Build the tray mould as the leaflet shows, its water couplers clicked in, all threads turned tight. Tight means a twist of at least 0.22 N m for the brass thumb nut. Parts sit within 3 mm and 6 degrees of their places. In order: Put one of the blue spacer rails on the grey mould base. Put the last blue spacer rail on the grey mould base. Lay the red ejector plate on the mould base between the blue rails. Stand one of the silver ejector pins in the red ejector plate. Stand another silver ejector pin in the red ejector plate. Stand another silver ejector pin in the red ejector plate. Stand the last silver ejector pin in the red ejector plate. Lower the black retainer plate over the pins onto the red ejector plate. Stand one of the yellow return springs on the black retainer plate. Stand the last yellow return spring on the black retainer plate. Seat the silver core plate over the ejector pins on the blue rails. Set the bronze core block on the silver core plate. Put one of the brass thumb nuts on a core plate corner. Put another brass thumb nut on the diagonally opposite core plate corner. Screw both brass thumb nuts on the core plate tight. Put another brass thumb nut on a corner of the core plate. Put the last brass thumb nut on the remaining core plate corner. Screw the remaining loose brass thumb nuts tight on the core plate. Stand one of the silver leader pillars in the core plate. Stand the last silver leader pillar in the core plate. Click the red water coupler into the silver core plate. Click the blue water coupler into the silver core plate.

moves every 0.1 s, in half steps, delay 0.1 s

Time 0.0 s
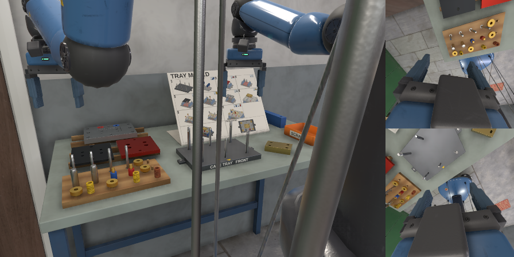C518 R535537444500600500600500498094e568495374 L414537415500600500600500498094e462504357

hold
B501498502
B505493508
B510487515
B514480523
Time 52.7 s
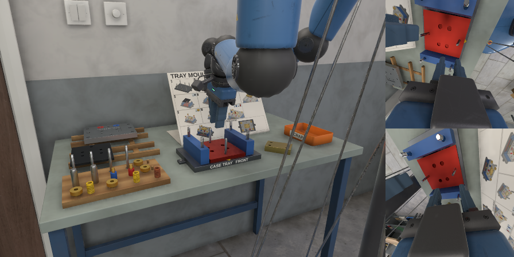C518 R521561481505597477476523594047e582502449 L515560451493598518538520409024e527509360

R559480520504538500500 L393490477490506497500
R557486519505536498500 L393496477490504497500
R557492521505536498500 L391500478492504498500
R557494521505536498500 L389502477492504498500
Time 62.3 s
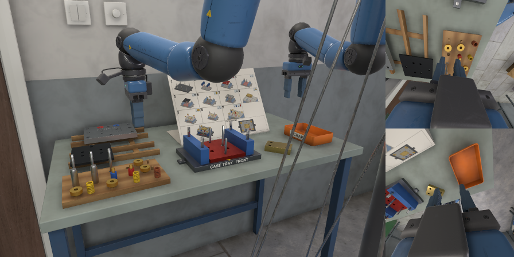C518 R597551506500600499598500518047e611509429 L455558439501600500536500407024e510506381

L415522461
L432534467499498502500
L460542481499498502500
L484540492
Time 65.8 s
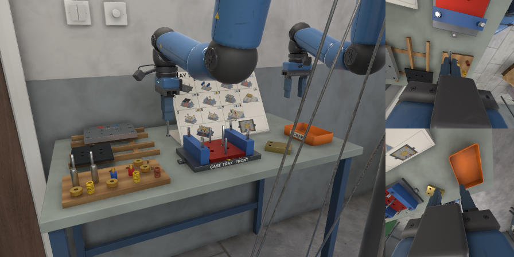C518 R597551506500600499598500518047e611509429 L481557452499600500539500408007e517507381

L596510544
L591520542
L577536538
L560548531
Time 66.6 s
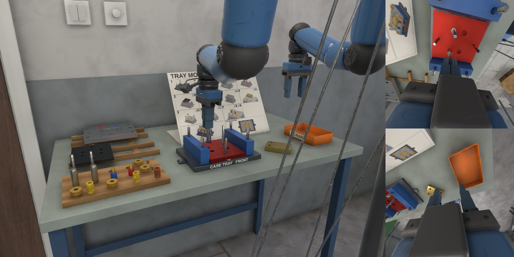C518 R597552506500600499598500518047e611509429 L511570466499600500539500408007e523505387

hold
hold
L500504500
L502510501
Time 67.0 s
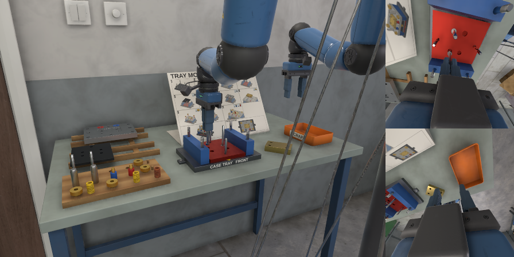C518 R597551506500600499598500518047e611509429 L511571466500600500539500408007e523505387

L502512501
L500512500
L498514499
L500514500
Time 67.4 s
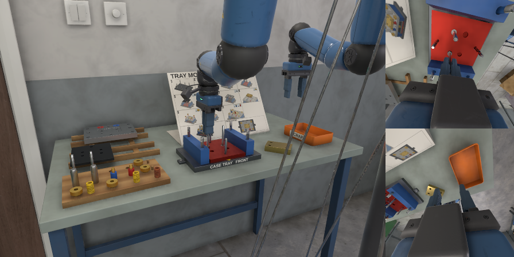C518 R597552506500600499598500518047e611509429 L511574466500600500539500408007e523505388

hold
L500502500
hold
hold
L500498500500498500514
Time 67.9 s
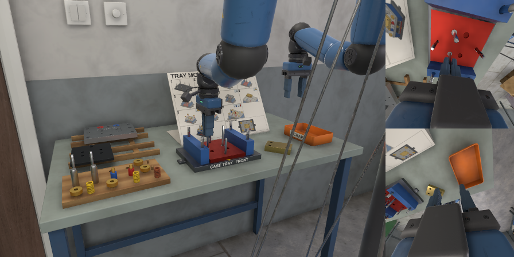C518 R597552506500600499598500518047e611509429 L511576466500600500539500408007e523505388

L500496500
hold
hold
hold
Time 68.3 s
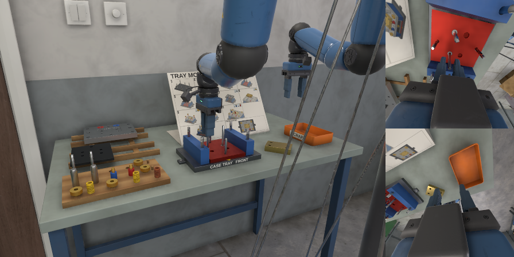C518 R597552506500600499598500518047e611509429 L511575466500600500540500408021e523505388

hold
hold
hold
hold
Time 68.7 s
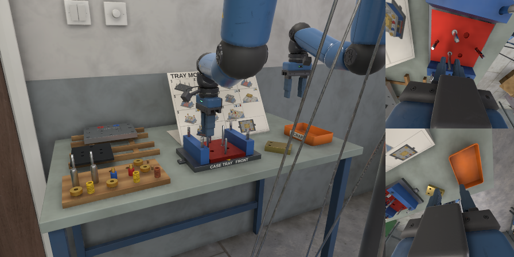C518 R597552506500600499598500518047e611509429 L511575466500600500540500408021e523505388

hold
hold
hold
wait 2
L500470500
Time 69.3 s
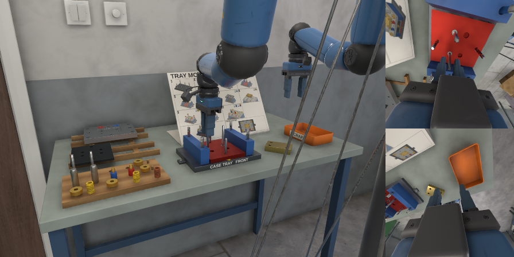C518 R597552506500600499598500518047e611509429 L511575466500600500540500408021e523505388

L497440496
L485434490
L467440482500496500503
L439454470500492500500
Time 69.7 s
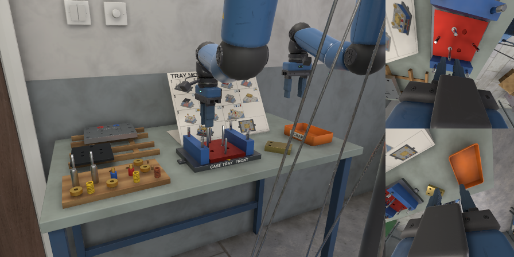C518 R597552506500600499598500518047e611509429 L510565466500600500540500408021e523506387

L417470460500490500500
L406484455500490500500
L405492454500490500500
L406498452498488499500
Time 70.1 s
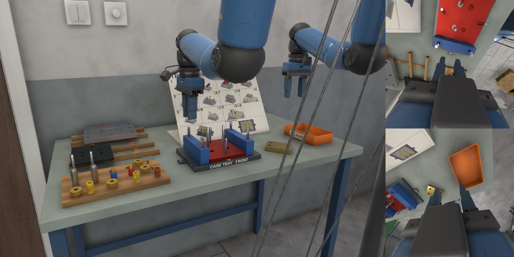C518 R597552506500600499598500518047e611509429 L493558458500600501546501411024e520507382

L406500452498488499500
L405500454499488502500
L403500453499488502500
L403500453499490502500
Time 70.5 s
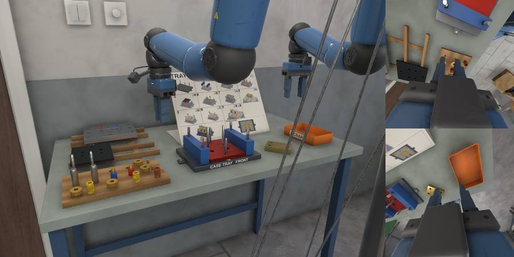C518 R597552506500600499598500518047e611509429 L470557446500600500555500416024e514506380

L404500456499490502500
L405500454499488502500
L405500454500488500500
L405506454500488500500
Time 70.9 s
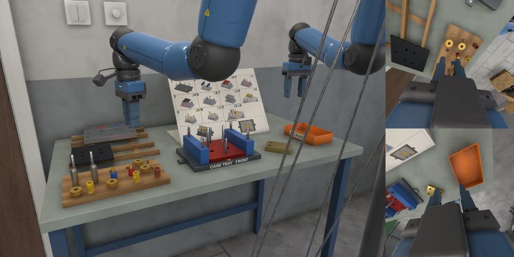C518 R597551506500600499598500518047e611509429 L451558437500600500561500421024e508505381

L406512456499490502500
L417524460499492502500
L435534469499492502500
L462540482
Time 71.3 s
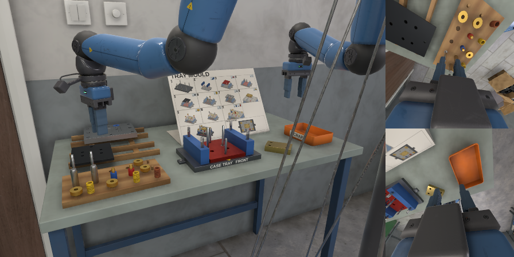C518 R597551506500600499598500518047e611509429 L431561428501600500567500426024e497502383

L486538493
L498524499
hold
hold
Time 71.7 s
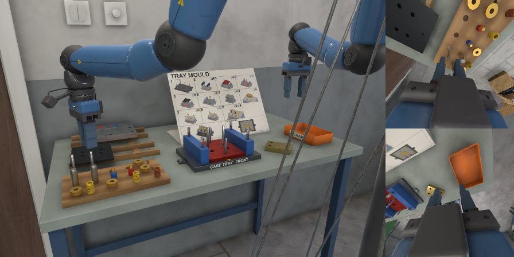C518 R597551506500600499598500518047e611509429 L425568425500600500568500427024e493500383

hold
L498524504
L497548505
L498550504
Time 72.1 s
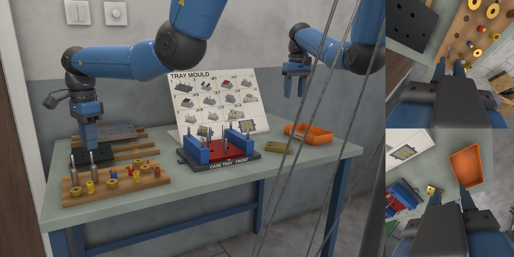C518 R597551506500600499598500518047e611509429 L426570425500600500568500427024e493500384

L498538504502498501476
L499522502
L501508498500500500500
hold
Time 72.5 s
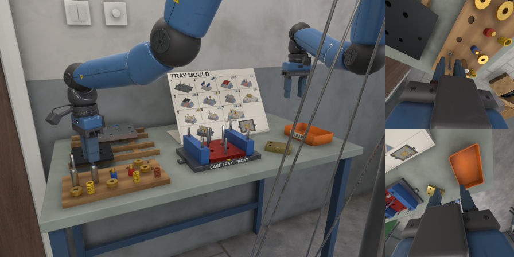C518 R597552506500600499598500518047e611509429 L425579426500600500569500427019e490498385

hold
hold
hold
hold
L502468501
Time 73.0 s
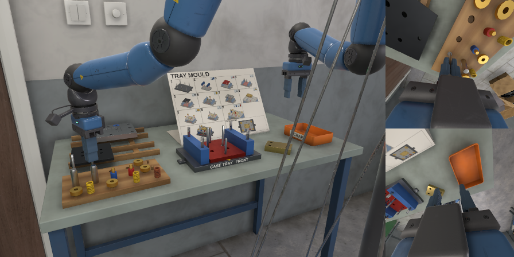C518 R597552506500600499598500518047e611509429 L425579426500600500569500427007e490498385

L508438502500498500500
L527430509500494500500
L548434516500490500500
L571448528500486500500
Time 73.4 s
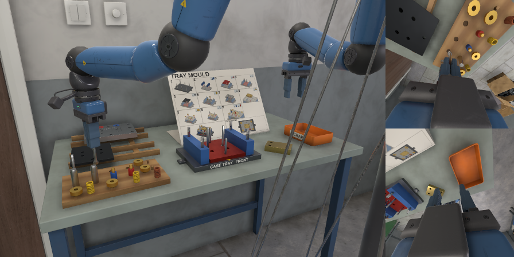C518 R597551506500600499598500518047e611509429 L429567427499600500571501429007e494501383

L588466534501480498500
L598482536499478497500
L602492538499478497500
L601498540501478498500
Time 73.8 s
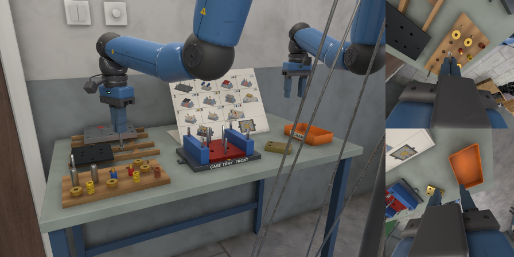C518 R597552506500600499598500518047e611509429 L451560436500600500582500442007e509505380

L601502540501478498500
L600502537501478498500
L600500537500478500500
L602500538500478500500
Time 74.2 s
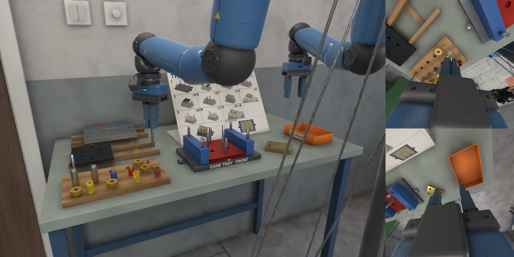C518 R597551506500600499598500518047e611509429 L470561443500600500589500455007e515507378

L602500538501478498500
L599498539501478498500
L599500539501476498500
L601500540501476498500
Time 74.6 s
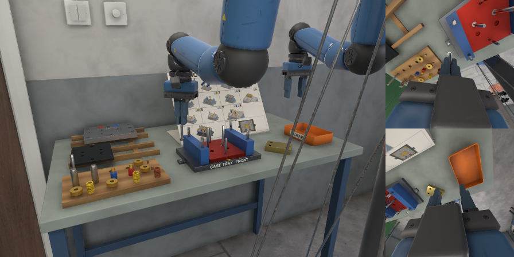C518 R597551506500600499598500518047e611509429 L492560451499600500596501471007e521508377

L600502537501478498500
L599504539501478498500
L597510538501478498500
L589522537501480498500
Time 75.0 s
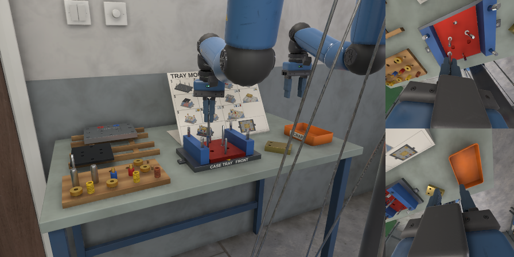C518 R597551506500600499598500518047e611509429 L514561460500600500599501488007e524507380

L575534530501484498500
L546538520500490500500
L521538508
L505524503
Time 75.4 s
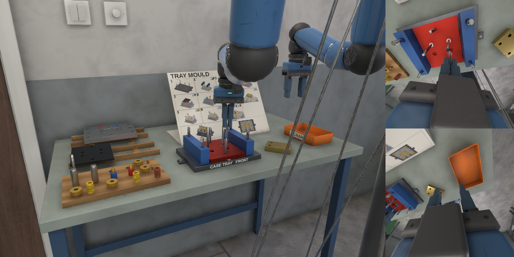C518 R597552506500600499598500518047e611509429 L528569465499600500600501498007e527506385

L502508501501500498500
L500500500
hold
L500500500
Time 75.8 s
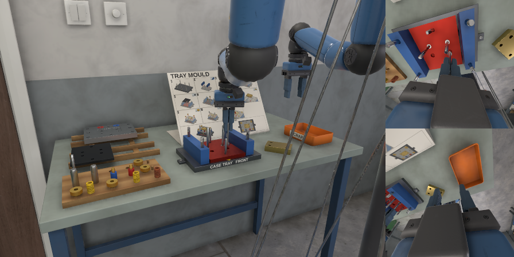C518 R597551506500600499598500518047e611509429 L528571465500600500600500499007e527506385

L500504500
L500510500
L500514500
L501514498
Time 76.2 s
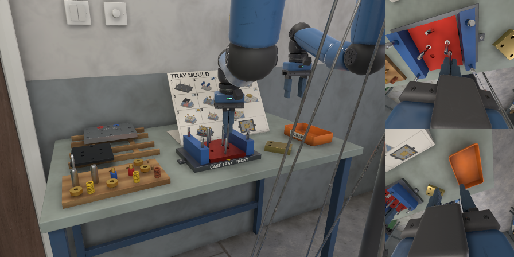C518 R597552506500600499598500518047e611509429 L528572465500600500600500499007e527506385

L499514497
L500514500
L500508500
hold
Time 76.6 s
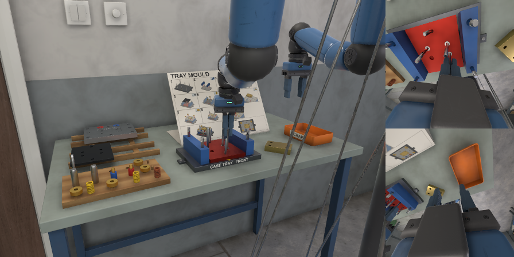C518 R597551506500600499598500518047e611509429 L528576465500600500600500498007e527506386

hold
L500500500
L500500500500500500514
L500498500
hold
L500498500
hold
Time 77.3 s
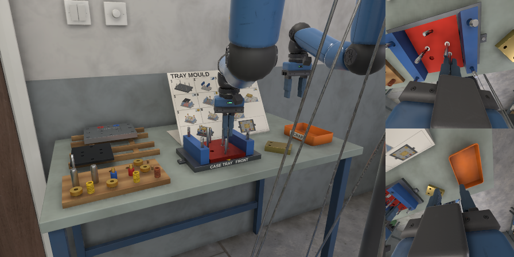C518 R597552506500600499598500518047e611509429 L528575465500600500600500498020e527506386

hold
hold
hold
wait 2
L500468500
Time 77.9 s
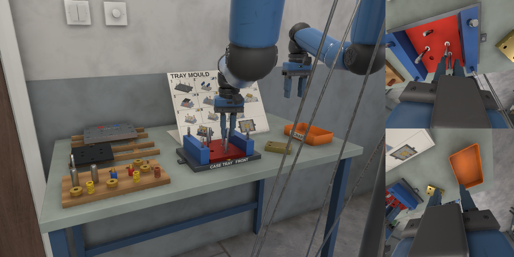C518 R597552506500600499598500518047e611509429 L528575465500600500600500498021e527506386

L496438498
L482432491
L461440483500500500503
L434456475500498500500
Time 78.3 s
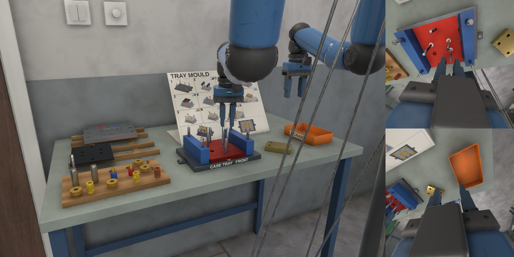C518 R597552506500600499598500518047e611509429 L526565464500600501600500498021e526506384

L413470464
L401484461
L398494459499498502500
L398498459
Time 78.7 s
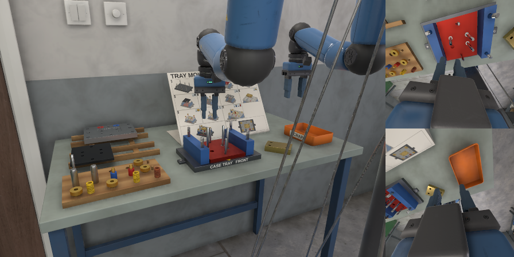C518 R597552506500600499598500518047e611509429 L509558457501600501600499499024e523507379

L398500459
L397500461499498502500
L397500461
L397500461
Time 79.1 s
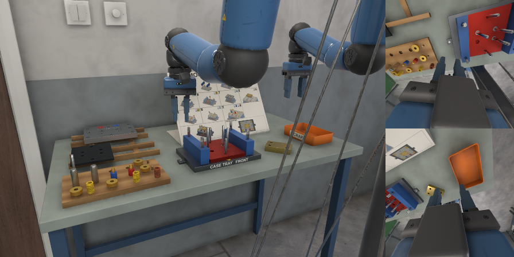C518 R597551506500600499598500518047e611509429 L486557449500600501600500501024e520508376

L397500461500498500500
L397500461
L398500459499498502500
L395500460
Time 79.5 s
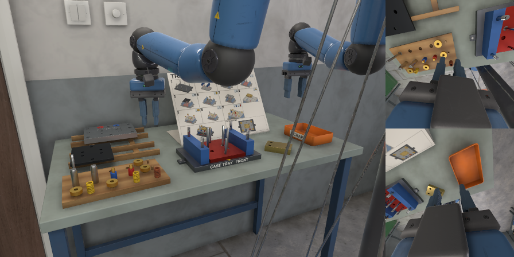C518 R597551506500600499598500518047e611509429 L461557439501600501600499502024e512506379

L397500461499498502500
L397500461
L398502459
L398504459499498502500
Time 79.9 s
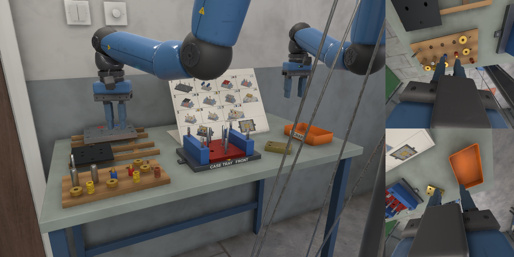C518 R597552506500600499598500518047e611509429 L441558431501600501600499503024e503504381

L399510460
L412522466
L428534474499498502500
L457540484
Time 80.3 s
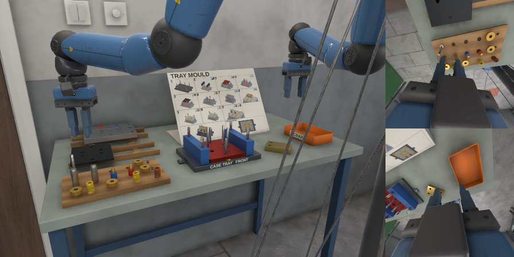C518 R597551506500600499598500518047e611509429 L418562422501600500600499504024e486497384

L483540494
L498526499
hold
hold
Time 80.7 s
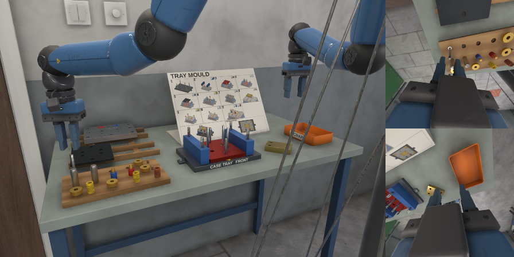C518 R597552506500600499598500518047e611509429 L414568421500600500600500505024e484495385

hold
L499524502
L499548502
L500550500
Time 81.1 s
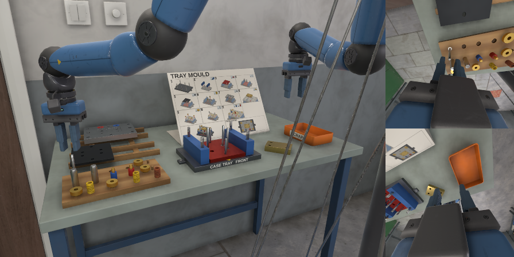C518 R597551506500600499598500518047e611509429 L414572421500600500600500505024e483494385

L500538500500500500476
L500522500
L500508500
hold
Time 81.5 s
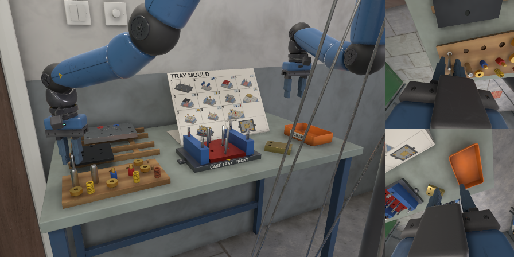C518 R597552506500600499598500518047e611509429 L414579421500600500600500505024e481493386

hold
hold
hold
hold
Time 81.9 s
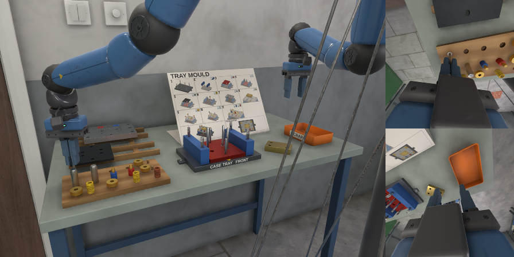C518 R597552506500600499598500518047e611509429 L414579421500600500600500505007e481493386

hold
L502468501
L505434503
L522418509
L544418515
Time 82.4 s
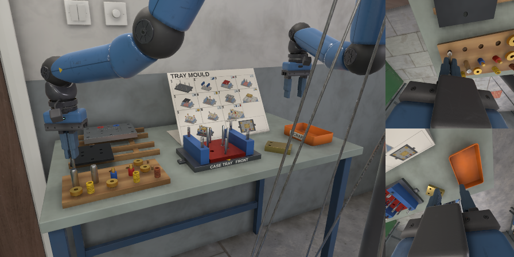C518 R597552506500600499598500518047e611509429 L414572421500600500600500505007e483495385

L568434524
L586454533501498498500
L597474538
L601490540499498497500
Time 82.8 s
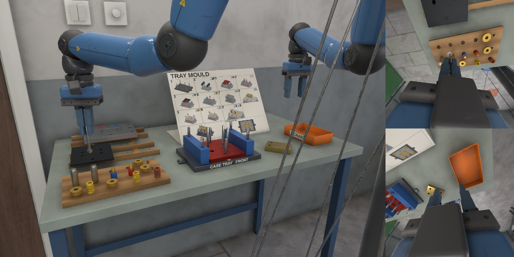C518 R597551506500600499598500518047e611509429 L428558426499600500600501505007e495501383

L602498538498496499500
L602500538
L602500538501498498500
L603500539
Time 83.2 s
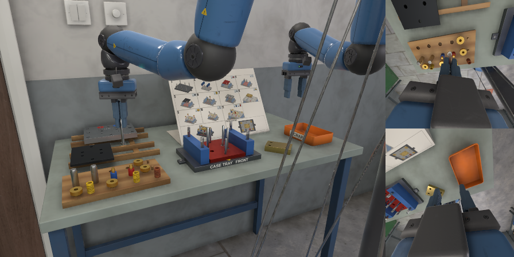C518 R597552506500600499598500518047e611509429 L452557436499600500600501508007e511506379

L602500538501498498500
L601500540
L601500540501498498500
L602500538
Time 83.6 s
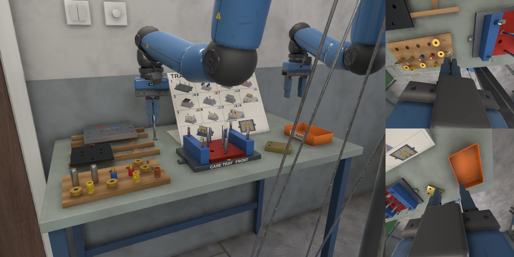C518 R597551506500600499598500518047e611509429 L472557443500600500600500509007e517507377

L602500538500498500500
L601502540500496500500
L601510540
L597520538501498498500
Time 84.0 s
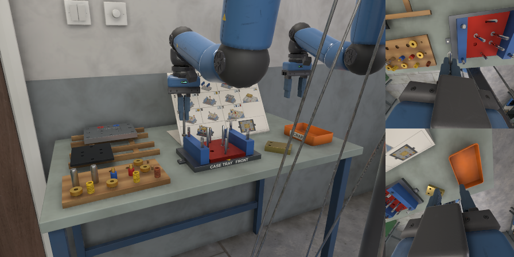C518 R597551506500600499598500518047e611509429 L494557451499600500599501511007e521508377

L583536531
L566550525
L539554517
L514546507
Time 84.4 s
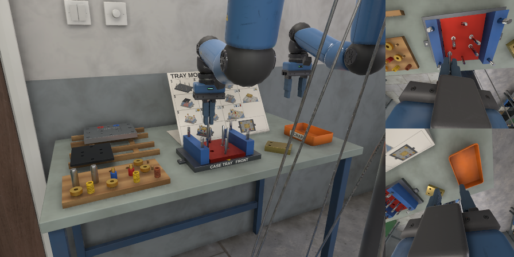C518 R597552506500600499598500518047e611509429 L513564458499600499599501512007e524507379

L502526501
L500508500
hold
hold
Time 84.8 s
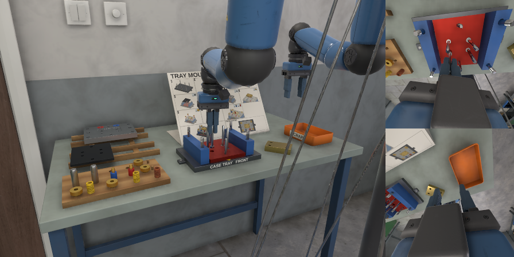C518 R597551506500600499598500518047e611509429 L514571459500600500599500512007e524507380

L500508500
L500518500
L500522500
L500520500
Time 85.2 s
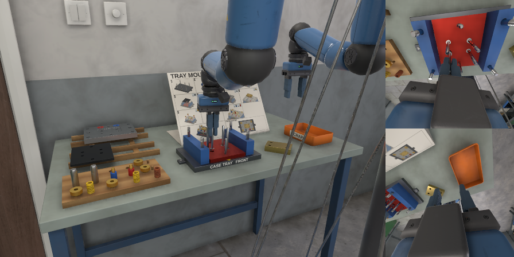C518 R597552506500600499598500518047e611509429 L514574459500600500599500512007e524507380

L499512497
hold
hold
L500500500500498500500
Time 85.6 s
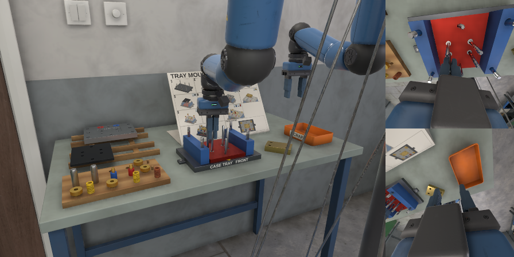C518 R597551506500600499598500518047e611509429 L514576459500600500599500512007e524507380

hold
hold
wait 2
L500500500500500500513
L500498500
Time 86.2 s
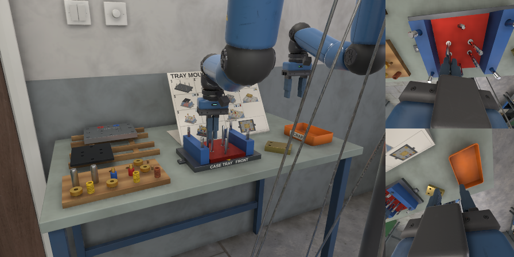C518 R597552506500600499598500518047e611509429 L514576459500600500599500513007e524507380

hold
hold
hold
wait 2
L500476500
